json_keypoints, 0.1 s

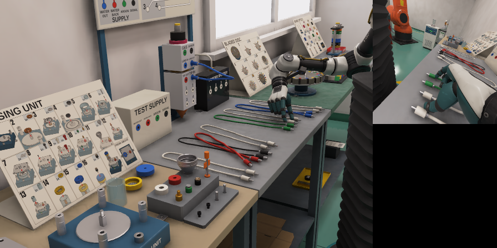R 342 -236 29, -25 37 -90, 48 85 22, 51, tips 15 2 124, 15 92 126, 7 44 74, -10 40 66, -21 39 60. Base. Camera 659 1238 548, 5 -94 -34, -100 -4 -4
{"arm": {"points": [371.5, -280.3, 136.2, 324.9, -265.9, 21.0, 359.0, -205.8, 36.5], "thumb": [15.2, 2.1, 124.2], "index": [14.7, 91.7, 125.5], "middle": [6.6, 44.0, 74.1], "ring": [-9.7, 40.3, 65.8], "little": [-21.4, 39.2, 59.8]}, "base": [0.0, 0.0, 0.000]}

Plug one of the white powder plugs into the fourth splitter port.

{"arm": {"points": [364.7, -292.6, 136.4, 318.1, -278.2, 21.2, 352.2, -218.2, 36.6], "thumb": [15.3, 2.1, 124.1], "ring": [-9.7, 40.2, 65.8], "little": [-21.3, 39.3, 59.1]}, "base": [0.1, 0.0, 0.000]}
